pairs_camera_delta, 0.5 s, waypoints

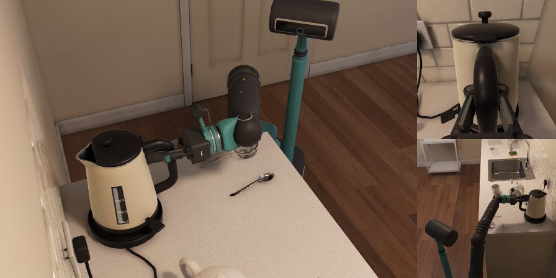R -131 39 1081, -94 26 -21, -33 -61 72, 5. Camera 1824, -1 -76 -65

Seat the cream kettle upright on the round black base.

position x=-2 y=+9 z=+8 rotation rx=-0.8 ry=-1.2 rz=+1.4 grip=-5
